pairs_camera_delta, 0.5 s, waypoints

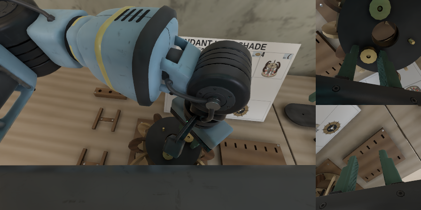R 417 -11 344, -1 54 84, 83 47 -29, 36. L 78 82 350, 0 55 83, -59 -67 45, 32. Base. Head 0 57. Camera 532, 0 -54 -84

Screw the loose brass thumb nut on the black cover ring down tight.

R: position x=+0 y=+0 z=+0 | L: position x=+0 y=+0 z=+0 rotation rx=+0.4 ry=-37.0 rz=-56.0 | base forward=+0 left=+0 turn_left=+0.0
